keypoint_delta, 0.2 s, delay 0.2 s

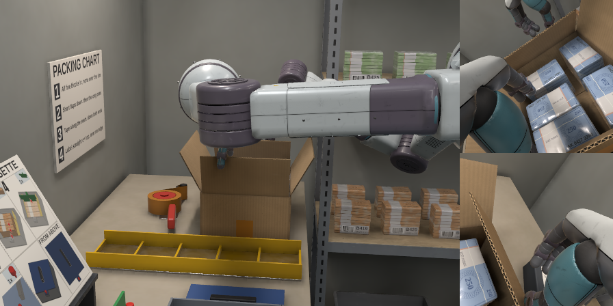R 110 439 1824, 1 100 1, -55 -1 83, 37, tips 19 31 152, 30 88 155, 6 88 154. L -10 422 1570, 1 100 -1, -11 -1 -99, 119, tips 21 17 150, 30 -130 154, 6 -130 154. Base. Camera 660, 0 25 97, 100 -1 0

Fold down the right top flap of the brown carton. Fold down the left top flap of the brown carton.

R496559472504499494498500503t503494501i500499500 L510510577499500501499500501t501495502i500500499m500501500 B500500500
